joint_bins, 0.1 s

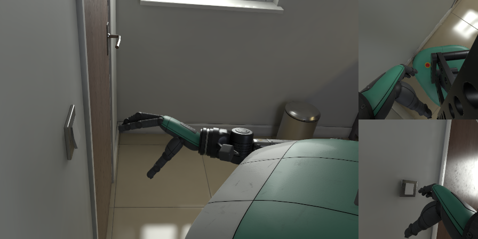R joints 107 97 -100 143 16 -14 102, 449 -161 1162, 51 65 -56, 74 1 67, 96, tips 16 -12 123, 22 106 124, 4 106 125, -12 107 122, -27 102 103. L joints -54 18 -3 112 22 -50 34, 27 193 589, -52 -45 -73, -69 -28 67, 96, tips 15 13 123, 21 -106 124, 4 -106 125, -13 -107 122, -28 -105 102. Torso joints 273. Camera 28 269 1660, 49 -66 -56, -76 -64 9

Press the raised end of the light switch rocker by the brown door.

done
